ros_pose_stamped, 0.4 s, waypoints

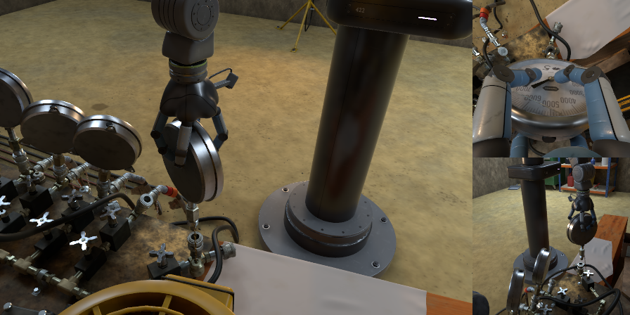R 493 -237 604, 0 -1 -100, 93 37 0, 43, tips 0 -30 145, 22 -4 142, -18 29 143, -36 7 145. Camera 962 42 993, -75 -31 -59, -40 92 2
pose: {position: {x: 0.4927, y: -0.2372, z: 0.6040}, orientation: {x: 0.561, y: 0.828, z: -0.002, w: 0.003}}
gripper: {position: 0.0434}
thumb: {thumb_x: 0.0000, thumb_y: -0.0299, thumb_z: 0.1446}
index: {index_x: 0.0217, index_y: -0.0043, index_z: 0.1416}
middle: {middle_x: -0.0181, middle_y: 0.0295, middle_z: 0.1429}
ring: {ring_x: -0.0357, ring_y: 0.0074, ring_z: 0.1454}

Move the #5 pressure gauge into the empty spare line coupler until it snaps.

pose: {position: {x: 0.4891, y: -0.2376, z: 0.5989}, orientation: {x: 0.562, y: 0.827, z: -0.002, w: 0.004}}
gripper: {position: 0.0288}
thumb: {thumb_x: 0.0010, thumb_y: -0.0098, thumb_z: 0.1345}
index: {index_x: -0.0044, index_y: 0.0169, index_z: 0.1216}
middle: {middle_x: -0.0012, middle_y: -0.0015, middle_z: 0.1278}
ring: {ring_x: 0.0043, ring_y: -0.0194, ring_z: 0.1214}
